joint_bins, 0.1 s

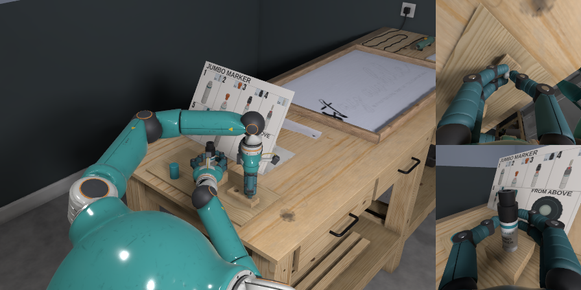R joints 68 -12 -38 80 -30 -42 134, 576 287 110, 82 57 -5, 57 -82 0, 25, tips 0 -21 145, 12 21 146, -12 21 146. L joints 111 52 -74 85 -84 91 -90, 563 121 53, -1 -1 -100, -83 -55 1, 0, tips 0 9 145, 12 -8 146, -12 -7 146. Torso joints 404. Camera -430 -521 914, 68 53 -51, 61 -79 0

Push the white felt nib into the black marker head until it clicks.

128 128 128 128 128 128 128 21 128 128 128 128 128 128 128 128 128 129 128 129 128 129 130 128 0 128 128 128 128 128 128 128 128 128 128
